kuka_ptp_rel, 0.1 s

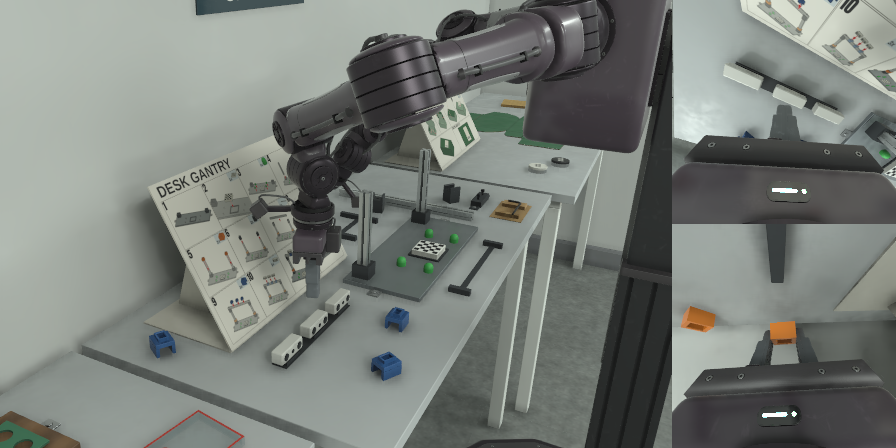R joints 79 14 -125 68 -22 -30 -45, 667 -66 829, 68 7 -73, -11 99 -1, 31. L joints 77 69 -102 108 -68 -11 147, 397 327 872, 0 -1 -100, 34 -94 0, 0. Torso joints 796. Base. Camera -75 1174 1399, 42 -82 -39, -89 -46 2

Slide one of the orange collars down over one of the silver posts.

R: PTP_REL {A1 1.96, A2 3.51, A3 -0.40, A4 6.11, A5 1.79, A6 -0.01, A7 -4.08}
R: GRIP(0.2)
L: PTP_REL {A1 -0.16, A2 -0.07, A3 -0.09, A4 -0.21, A5 0.26, A6 -0.03, A7 -0.17}
SET_torso({t1 1.4})
